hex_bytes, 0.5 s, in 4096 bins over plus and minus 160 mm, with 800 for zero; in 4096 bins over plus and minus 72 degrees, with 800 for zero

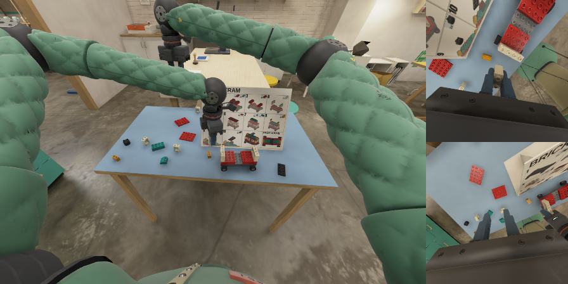R -149 226 629, 0 100 -1, 94 0 -34, 29. L -2 405 433, -1 100 0, 27 0 -96, 14. Base. Head 6 43. Camera 540, 0 69 72, 100 0 0

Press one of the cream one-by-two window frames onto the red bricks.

8457947B37FA8067D8BC8D889368AD8027FE947FFF800800800800800
